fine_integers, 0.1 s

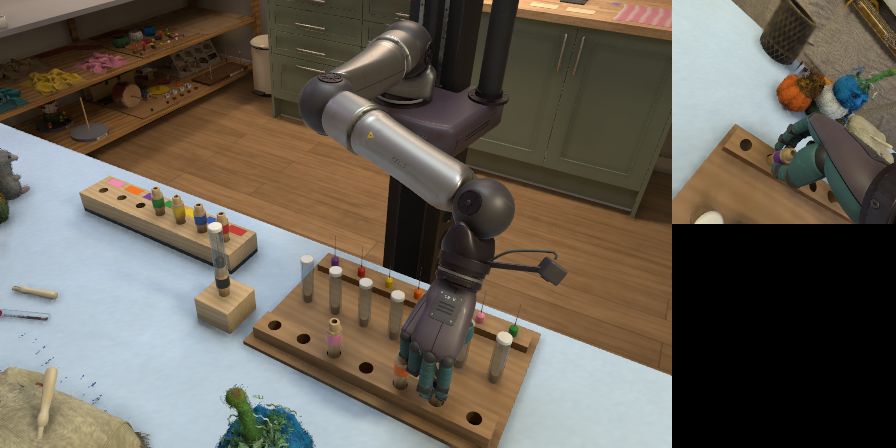R 609 448 71, 0 0 -100, 99 16 0, 17, tips 15 28 125, 24 60 125, 6 61 126, -10 40 66, -21 39 60. Base. Camera 1062 639 666, -63 -52 -58, -64 77 1
60858,44791,7077,20320,23907,25,1740,1526,2787,12473,2394,6004,12534,646,6051,12622,-978,3982,6625,-2127,3899,5981,0,0,0

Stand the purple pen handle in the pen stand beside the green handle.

60816,44776,8756,20322,23915,40,1633,1522,2661,12450,2394,5504,12534,640,6092,12474,-982,3974,6628,-2099,3902,5983,12,16,0
